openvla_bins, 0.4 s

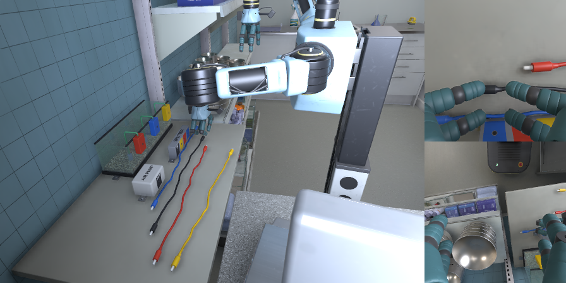R 152 -386 1062, 5 86 51, -36 49 -79, 112, tips 19 -66 131, 19 66 131, -19 66 131, -19 -66 131. L -37 -28 1073, 7 86 51, -30 50 -81, 20, tips 19 18 109, 19 -18 109, -19 -18 109, -19 18 110. Base. Camera 1465, -5 -86 -51

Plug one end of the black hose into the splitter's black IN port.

128 128 128 128 128 128 255 128 128 128 128 128 128 128 128 128 128 128 128 127 129 127 130 177 157 44 128 128 128 128 128 128 128 128 128 128 128 128 128 128 128
